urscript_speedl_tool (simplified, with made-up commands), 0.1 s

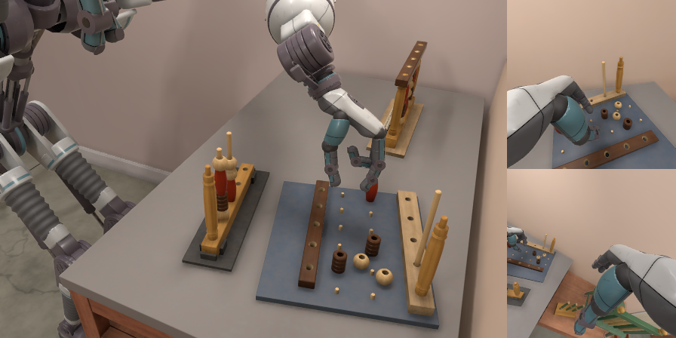R -195 116 422, 0 100 0, 89 0 -46, 119, tips 21 -14 152, 30 130 154, 6 130 155. L 182 489 669, -10 92 -37, -97 -2 23, 19, tips 21 -30 153, 23 -85 154, 8 -54 93. Base. Camera 627, 0 57 82, 100 0 0

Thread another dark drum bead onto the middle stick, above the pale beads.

right: speedl(in_tool([0.000, 0.000, 0.000, 0.00, 0.00, 0.00]), a=5)
right: rq_move(0)
right: set_thumb([0.000, 0.000, 0.000])
right: set_index([0.000, 0.000, 0.000])
right: set_middle([0.000, 0.000, 0.000])
left: speedl(in_tool([0.022, -0.110, 0.124, 0.04, -0.01, 0.00]), a=5)
left: rq_move(215)
left: set_thumb([0.000, 0.000, 0.000])
left: set_index([0.000, 0.000, 0.000])
left: set_middle([0.000, 0.000, 0.000])
set_base([0.000, 0.000, 0.00])
